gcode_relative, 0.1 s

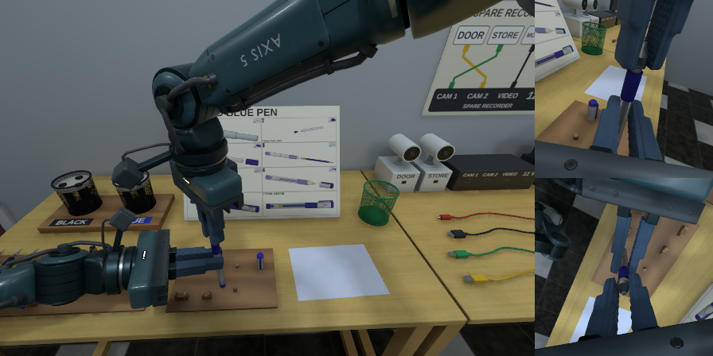R 393 72 166, 0 1 -100, 76 65 0, 13. L 392 75 106, 25 -95 -18, -97 -25 0, 11. Base. Camera 119 -3 438, 84 -3 -54, -4 -100 0

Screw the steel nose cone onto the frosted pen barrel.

T1 G91 G1 X0.0 Y0.0 Z0.4 A0.1 B0.0 C-1.4 S27.8
T2 G91 G1 X0.0 Y0.0 Z0.0 A0.0 B0.0 C0.0 S0.0
